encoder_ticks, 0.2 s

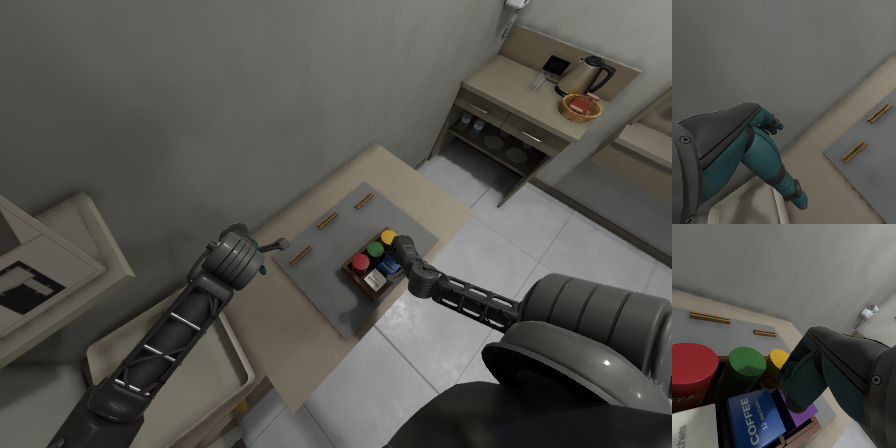R joints -44 28 -1 116 -38 -47 90, 307 -419 119, 26 -13 -96, 70 -66 28, 0, tips 21 44 80, 18 48 125, 6 43 74, -10 40 66. L joints 62 18 -77 102 30 -85 68, 517 -50 357, 0 0 -100, -98 18 0, 96, tips 15 12 123, 21 -106 124, 4 -106 125, -13 -107 122. Torso joints 561. Base. Camera 207 -45 927, 34 -33 -88, -69 -72 0
1543,2361,2042,3366,1613,1513,3077,0,21,44,80,18,48,125,6,43,74,-10,40,66,2750,2253,1177,3212,2390,1081,2817,96,15,12,123,21,-106,124,4,-106,125,-13,-107,122,561,0,0,2048

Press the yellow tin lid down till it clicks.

1526,2337,2012,3412,1576,1475,3072,0,21,44,80,17,49,125,6,43,74,-10,40,66,2749,2254,1176,3212,2389,1082,2818,96,15,12,123,21,-106,124,4,-106,125,-13,-107,122,562,0,0,2048
